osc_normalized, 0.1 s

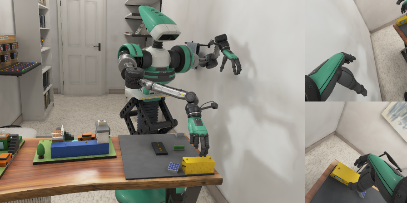R 717 -237 866, 0 1 -100, 92 -40 -1, 58, tips 15 10 125, 24 83 126, 6 83 125, -10 40 66, -22 39 59. L 360 329 1125, 0 -1 -100, -100 1 0, 96, tips 15 12 123, 21 -106 124, 4 -106 125, -13 -107 122, -28 -104 102. Base. Camera 1434 -1003 1336, -79 56 -25, 57 82 5

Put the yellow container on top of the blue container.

[0.000, 0.000, 0.000, 0.000, 0.000, 0.000, -0.21, 0.000, 0.000, 0.000, 0.000, 0.000, 0.000, 0.000, 0.000, 0.000, 0.000, 0.000, 0.000, 0.000, 0.000, 0.000, 0.000, 0.000, 0.000, 0.000, 0.000, 0.000, -1.00, 0.000, 0.000, 0.000, 0.000, 0.000, 0.000, 0.000, 0.000, 0.000, 0.000, 0.000, 0.000, 0.000, 0.000, 0.000, 0.000, 0.000, 0.000]
